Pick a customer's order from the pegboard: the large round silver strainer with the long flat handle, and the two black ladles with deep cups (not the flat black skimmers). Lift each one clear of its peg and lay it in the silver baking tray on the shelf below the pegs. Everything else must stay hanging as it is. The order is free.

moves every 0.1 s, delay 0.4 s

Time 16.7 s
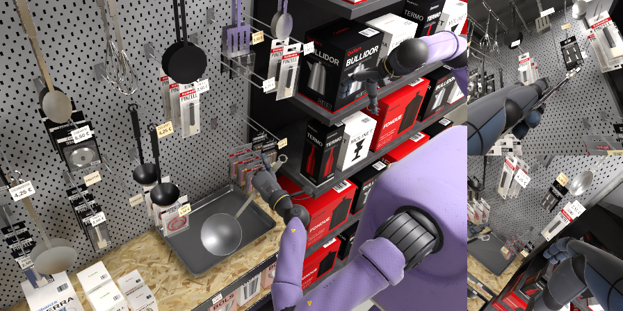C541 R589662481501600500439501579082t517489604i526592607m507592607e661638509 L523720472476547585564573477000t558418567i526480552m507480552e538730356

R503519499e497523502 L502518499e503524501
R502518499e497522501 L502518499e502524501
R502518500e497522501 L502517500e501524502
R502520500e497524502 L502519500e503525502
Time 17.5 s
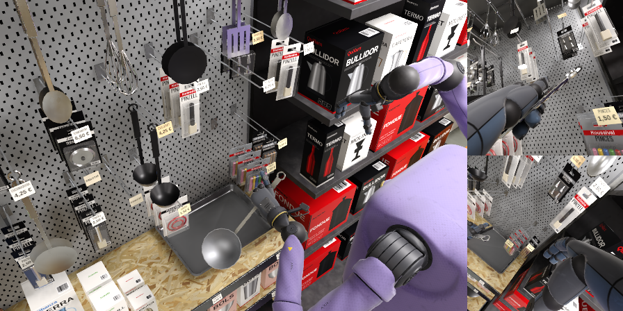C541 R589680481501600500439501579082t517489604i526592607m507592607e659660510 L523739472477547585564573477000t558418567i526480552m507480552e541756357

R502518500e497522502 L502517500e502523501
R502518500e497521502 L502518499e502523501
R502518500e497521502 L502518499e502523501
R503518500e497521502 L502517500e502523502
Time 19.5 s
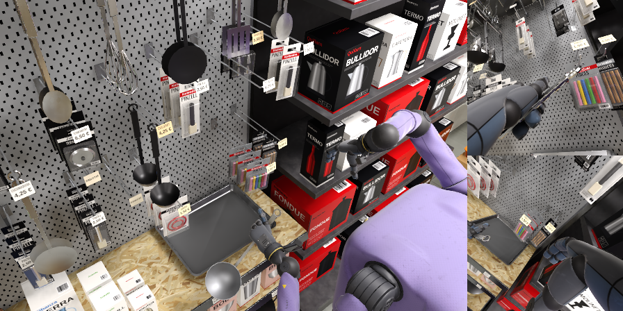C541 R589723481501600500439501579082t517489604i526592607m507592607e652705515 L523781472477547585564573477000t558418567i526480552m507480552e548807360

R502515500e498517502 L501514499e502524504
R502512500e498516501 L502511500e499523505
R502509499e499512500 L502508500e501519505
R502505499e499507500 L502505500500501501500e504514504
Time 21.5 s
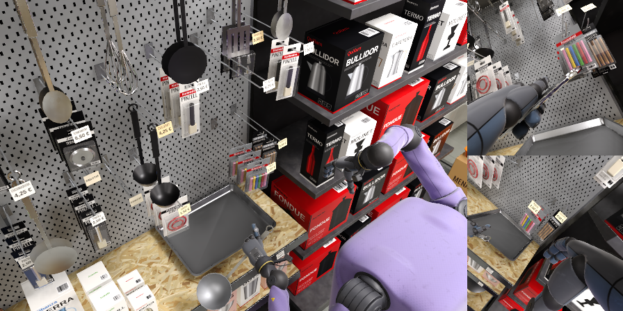C541 R589738481501600500439500579082t517489604i526592607m507592607e651720516 L515806475478560577557572460000t558418567i526480552m507480552e542820362

L494505552489508497500
L494505552490508497500
L494505552490508497500
L495505552489508497500
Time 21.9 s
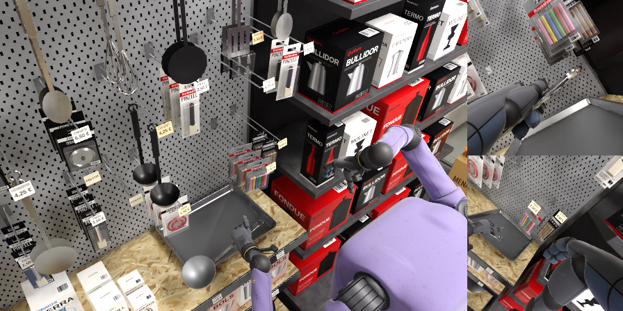C541 R589738481501600500439500579082t517489604i526592607m507592607e650720516 L509814493485575564550562439000t558418567i526480552m507480552e530816382

L494507549490508498500
L493512545492507498500
L493518537494505499500
L493522528496503500500
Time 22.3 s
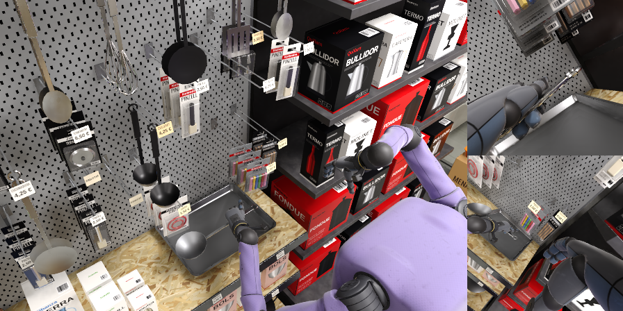C541 R589738481501600500439500579082t517489604i526592607m507592607e651720516 L505818516496585552545548425000t558418567i526480552m507480552e526808406

L494521519498502500500
L496516512
L499509506
L501502502499500501500
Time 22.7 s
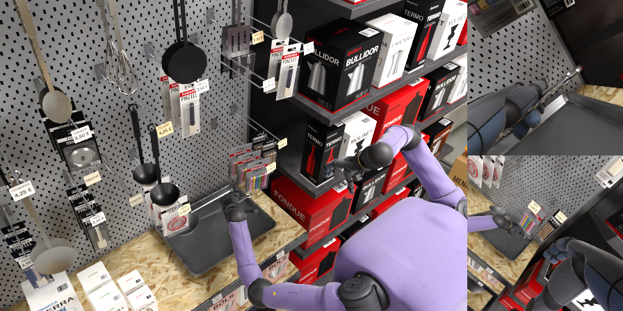C541 R589738481501600500439500579082t517489604i526592607m507592607e650720516 L501824532503590543539538416000t558418567i526480552m507480552e527803422

hold
hold
L502499499500500501500
hold
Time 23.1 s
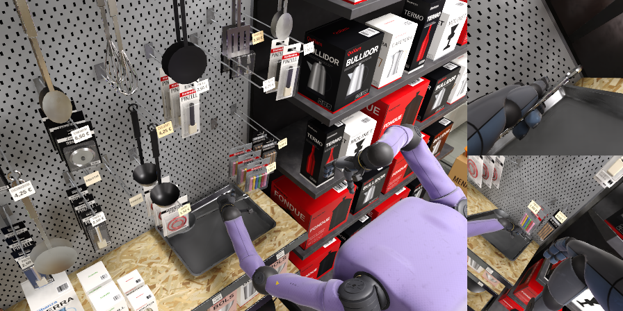C541 R589738481501600500439501579082t517489604i526592607m507592607e650720516 L499832538504591541538537415000t558418567i526480552m507480552e531802431

L501498499
L501500499
L502505499500499500500
L503510499
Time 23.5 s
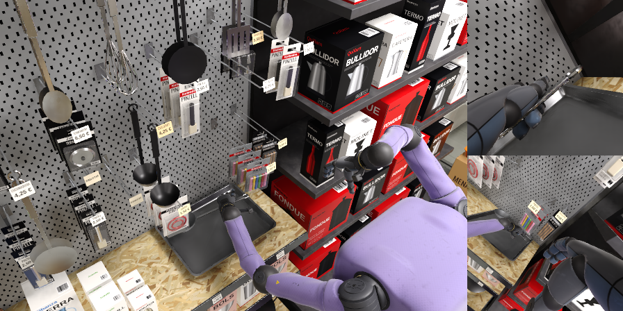C541 R589738481501600500439500579082t517489604i526592607m507592607e650720516 L499832538504591541537536415000t558418567i526480552m507480552e531802431

L503512499500499500500
L503511499501499499500
L502509499
L502506498
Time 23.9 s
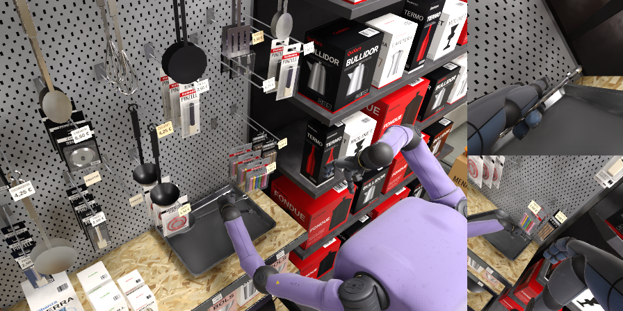C541 R589738481501600500439501579082t517489604i526592607m507592607e650720516 L499834538504591541538537415000t558418567i526480552m507480552e532802431

hold
hold
hold
L502498500500499500500i500499498m500499498
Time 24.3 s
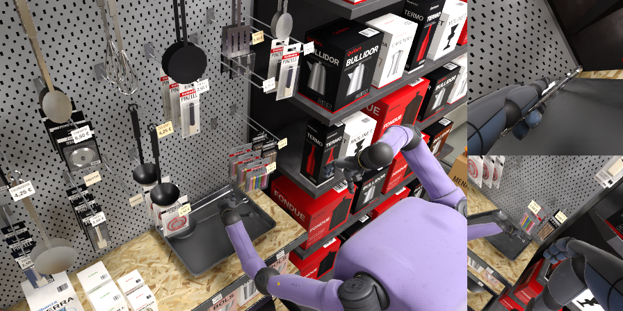C541 R589738481501600500439501579082t517489604i526592607m507592607e650720516 L499840538505591542540537416000t558418567i526480552m507480552e533805431

Li500491524m500491524
L502498499500500500500i500465545m500465545
Li500448546m500448546
hold
hold
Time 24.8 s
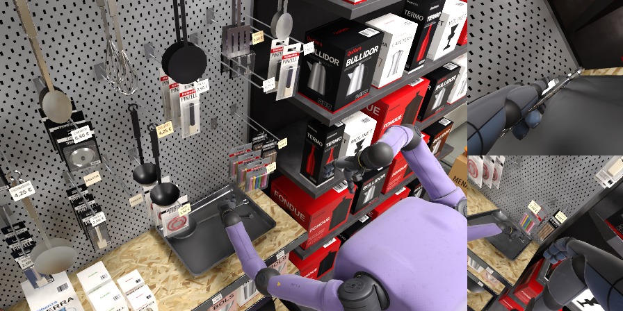C541 R589738481501600500439501579082t517489604i526592607m507592607e650720516 L499840538504591542540537416000t558418567i526480553m507480553e534805431

Li500484501m500484501
hold
hold
Li500498500m500498500
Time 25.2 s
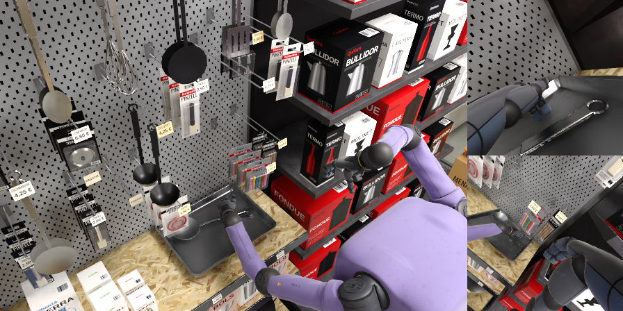C541 R589738481501600500439501579082t517489604i526592607m507592607e650720516 L499840538505591542540537416000t559418568i526437600m507437600e533805431

hold
hold
hold
hold
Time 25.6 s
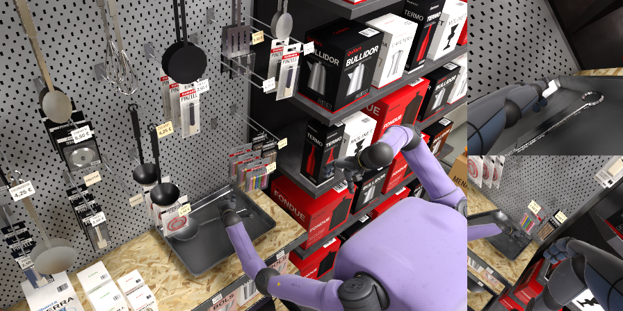C541 R589738481501600500439501579082t517489604i526592607m507592607e650720516 L499840538504591542540537416000t559418568i526421602m507421602e533805431

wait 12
L502494499
L502488499
L502479497e493493496
L504470494e490491491
L503466484502498499500
L502469470506496498500
L501477457508495497500
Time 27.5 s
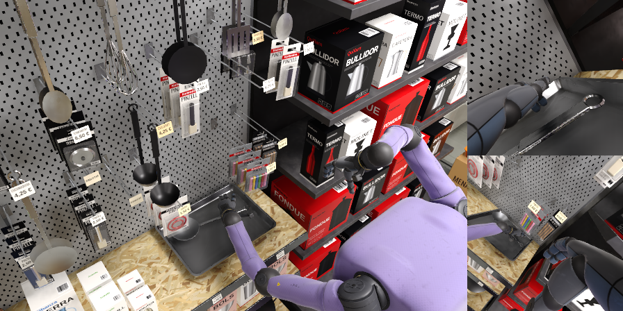C541 R589738481501600500439501579082t517489604i526592607m507592607e650720516 L499837538504591542540537416000t559418568i526421602m507421602e532804430

L500483450510494497500
L500487447511493497500
L501488446511493497500
L501488446511493497500
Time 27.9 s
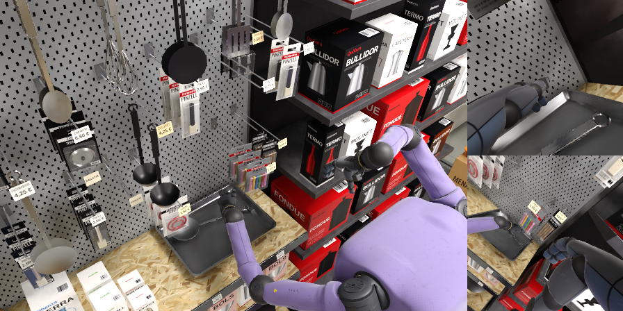C541 R589738481501600500439501579082t517489604i526592607m507592607e650720516 L500824528504588548544541420000t559418568i526421602m507421602e526805414

L500488446511493497500
L500488447511493497500
L500488448511494497500
L500488449511494497500
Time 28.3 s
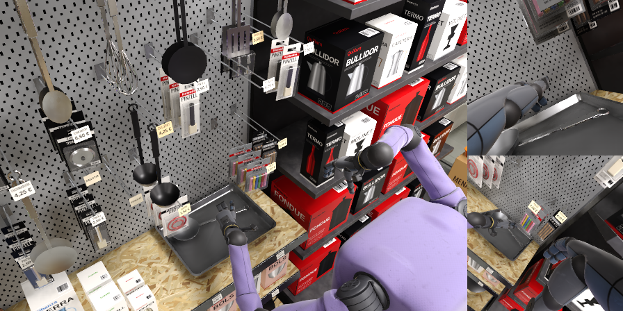C541 R589738481501600500439501579082t517489604i526592607m507592607e650720516 L499818508502580560553550431000t559418568i526421602m507421602e525810394

L500489451511493497500
L500489451511493496500
L499488449511493496500
L499486448511493496500
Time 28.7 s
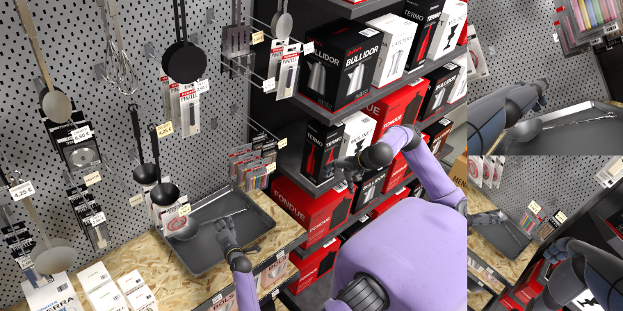C541 R589738481501600500439501579082t517489604i526592607m507592607e651720516 L498812482498567574563558448000t559418568i526421602m507421602e533811364

L498480450512493496500
L497472454512493495500
L497462462511494494500
L497455471510496494500
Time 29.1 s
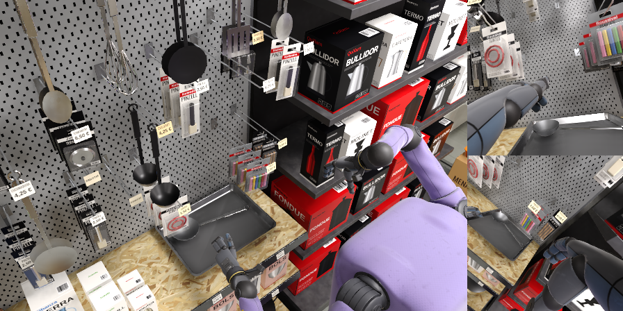C541 R589738481501600500439501579082t517489604i526592607m507592607e651720516 L498807460494554584571562465000t559418568i526421602m507421602e547812347

L497450482509497493500
L497446490508498493500
L498445494507499494500
L498445496507499494500
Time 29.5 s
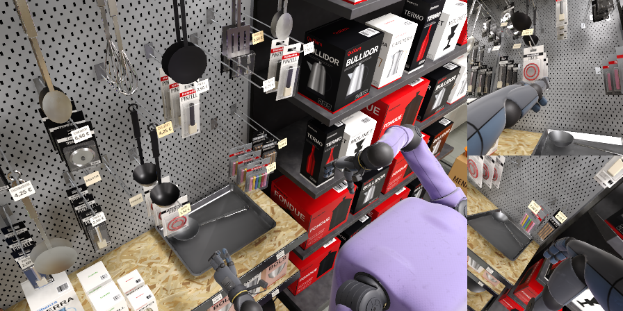C541 R589738481501600500439501579082t517489604i526592607m507592607e651721516 L496793442489540591578560482000t559418568i526421602m507421602e555809337

L498445497507499494500
L498445497507499494500
L499445496507499493500
L499444496507499493500e477471507
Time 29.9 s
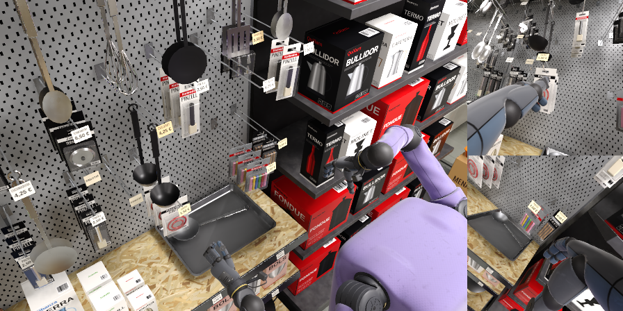C541 R589738481501600500439501579082t517489604i526592607m507592607e651721516 L494772438491532594583554490000t559418568i526421602m507421602e551805338

L498444497507498494500
L496445496507496494500
L494446495507494493500
L492447495507492493500
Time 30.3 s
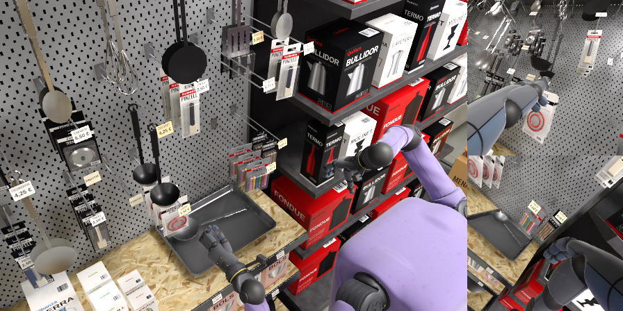C541 R589738481501600500439501579082t517489604i526592607m507592607e651720516 L493745437492521597589545497000t559418568i526421602m507421602e538794342

L489448494508489493500
L487452493508486492500
L486458493507484492500
L485462494506483493500
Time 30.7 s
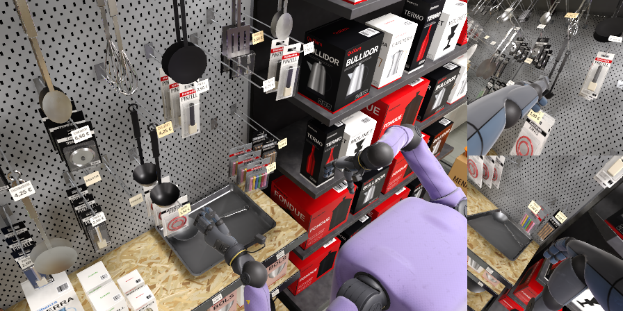C541 R589738481501600500439500579082t517489604i526592607m507592607e651720516 L489721435488512599593535508000t559418568i526421602m507421602e530778346

L485465494506483493500
L485466494506483493500
L484467495506483494500e500462518
L481467498505484494500
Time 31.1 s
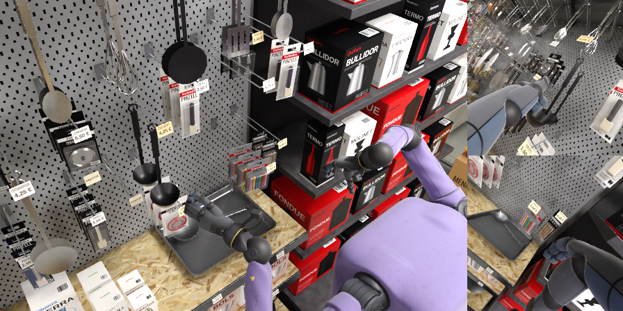C541 R589738481501600500439500579082t517489604i526592607m507592607e651720516 L482702433468504595593521531000t559418568i526421602m507421602e527759350

L476470509505486494500
L473473519504488495500
L474483525502492497500
L478491526
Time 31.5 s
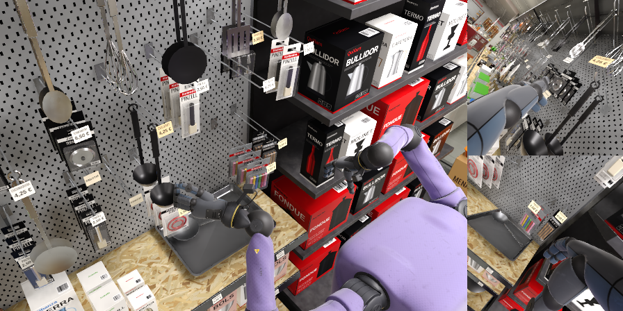C541 R589738481501600500439500579082t517489604i526592607m507592607e651721516 L473687430445500584584508554000t559418568i526421602m507421602e527742358

L485495520501499500500
L492496512
L498497505
L501498502
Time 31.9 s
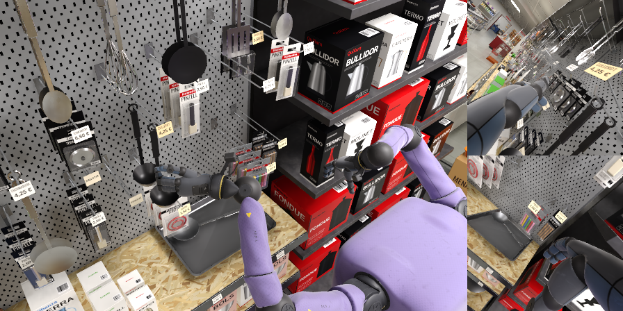C541 R589738481501600500439501579082t517489604i526592607m507592607e651720516 L461678439434501575575500566000t559418568i526421602m507421602e529727372

hold
hold
L494499508i500515497m500515497
L487500517
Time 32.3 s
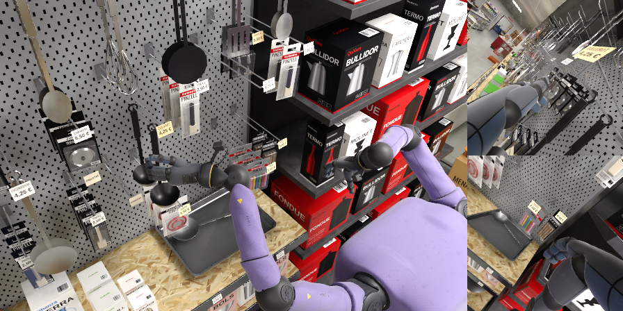C541 R589738481501600500439501579082t517489604i526592607m507592607e650720516 L457677444434500575575500566000t559418568i526421602m507421602e529726375

L484500523500500501500i500515497m500515497
L483499522i500514495m500514495
L487498517i500514494m500514494
L492498511i500513493m500513493
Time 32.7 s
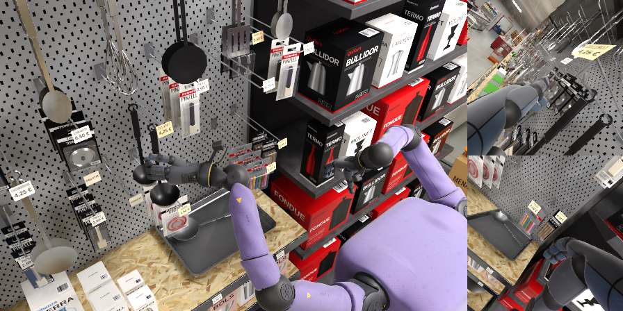C541 R589738481501600500439500579082t517489604i526592607m507592607e651720516 L455678445433500575575500567000t559418568i526424601m507424601e529725377

L497498505i500512492m500512492
Li500511491m500511491
Li500512490m500512490
Li500512489m500512489
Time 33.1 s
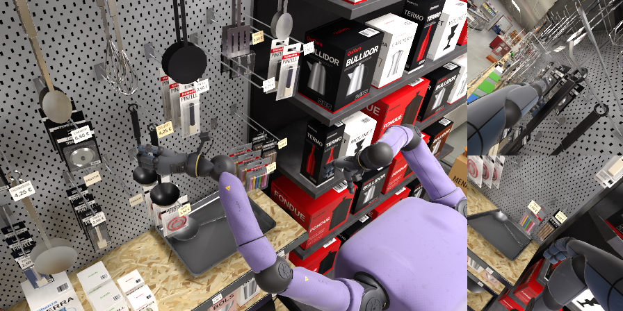C541 R589738481501600500439501579082t517489604i526592607m507592607e651720516 L447678455433500575575500567000t559418568i526444596m507444596e529723388

Li500512487m500512487
L503499500i500503497m500503497
Lt499500500i500500499m500500499
Lt498499500i500501497m500501497
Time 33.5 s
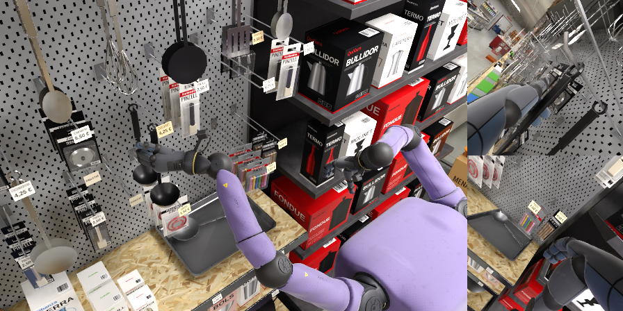C541 R589738481501600500439500579082t517489604i526592607m507592607e651720516 L446678456433500575575500567000t559418568i526460584m507460584e529722390

Lt497499500i500502495m500502495
Lt496498500i500503493m500503493
Li500502492m500502492
Lt497499499i500502492m500502492
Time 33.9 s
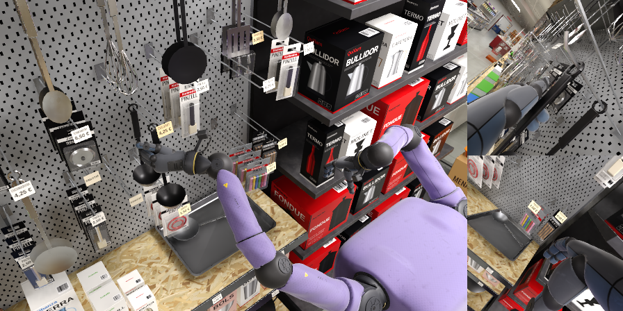C541 R589738481501600500439501579082t517489604i526592607m507592607e651720516 L446678456433500575575500567000t558418568i526466578m507466578e529722390

Li500502491m500502491
Lt498499499i500501491m500501491
Lt498499499i500501491m500501491
Li500501491m500501491
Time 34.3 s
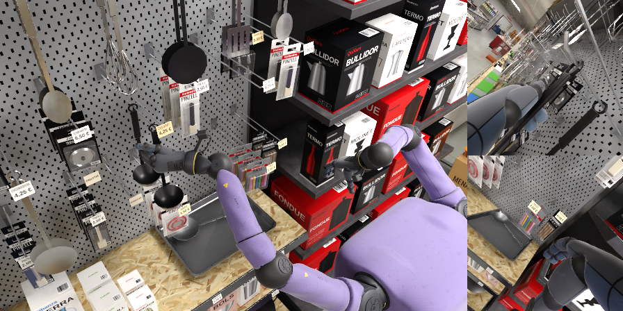C541 R589738481501600500439501579082t517489604i526592607m507592607e651720516 L446678456433500575575500567000t554417567i526470569m507470569e529722390

Li500500491m500500491
Lt499500500i500500491m500500491
Li500500491m500500491
Lt501500501i500500491m500500491
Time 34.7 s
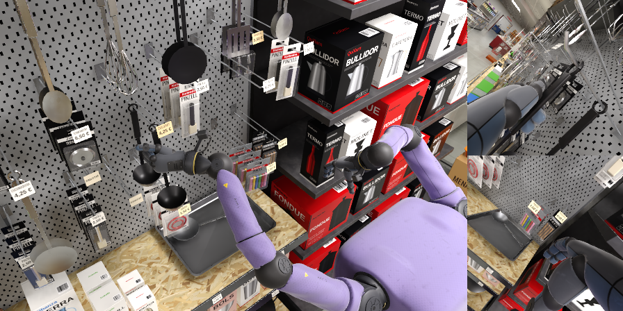C541 R589738481501600500439501579082t517489604i526592607m507592607e651720516 L446678456433500575575500567000t552416566i526473565m507473565e529722390

Lt503501501i500499491m500499491
Lt505502501i500499491m500499491
Lt506503501m500499491
Lm500498491
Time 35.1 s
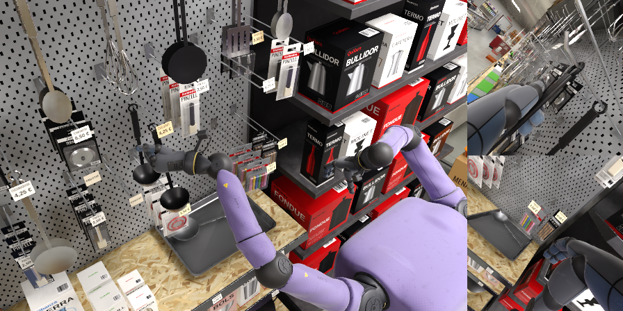C541 R589738481501600500439501579082t517489604i526592607m507592607e651720516 L446678456433500575575500567000t551415566i526477559m507477559e529722390

Lt504502501m500498491
Lm500498491
hold
hold
